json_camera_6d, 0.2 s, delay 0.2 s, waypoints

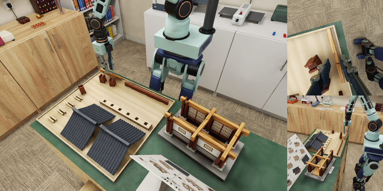R -206 -161 1037, 5 70 71, 57 -61 55, 29. Base. Camera 691, -6 -69 -72
{"arm": {"position": [-0.206, -0.161, 1.037], "rotation": [-0.819, -0.378, 0.433, 0.572, -0.607, 0.552], "gripper": 0.029}, "base": [0.000, 0.000, 0.000]}

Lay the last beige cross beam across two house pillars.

{"arm": {"position": [-0.202, -0.145, 1.056], "rotation": [-0.822, -0.374, 0.430, 0.566, -0.614, 0.550], "gripper": 0.029}, "base": [0.000, 0.000, 0.000]}
